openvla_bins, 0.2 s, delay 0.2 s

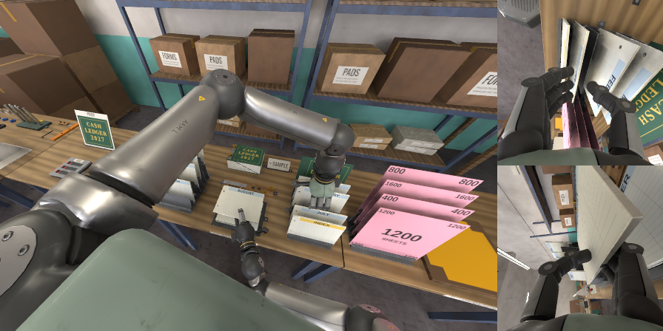R -38 201 743, -23 -63 74, 4 76 65, 0, tips 0 8 133, 23 25 147, 0 25 148, -23 25 147. L 259 131 633, 16 64 75, 14 -77 62, 20, tips 0 20 145, 23 -18 146, 0 -18 146, -23 -18 146. Base. Camera 820, 0 -66 -75

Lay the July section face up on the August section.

128 128 128 128 128 128 1 128 128 128 128 128 128 128 128 128 128 128 128 137 135 135 135 129 130 39 128 128 128 128 128 128 128 128 128 128 128 128 128 128 128
